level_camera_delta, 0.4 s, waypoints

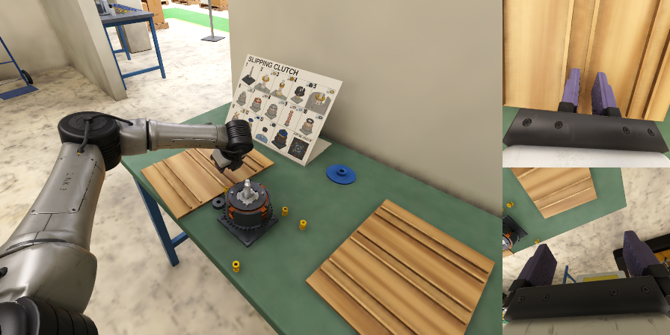R 320 177 109, 0 100 0, 52 0 -86, 94. L -90 515 609, -32 87 38, 76 0 65, 20. Base. Camera 569, 0 65 76, 100 0 0

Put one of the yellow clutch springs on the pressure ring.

R500500500 L501522500500500500500 B500500500
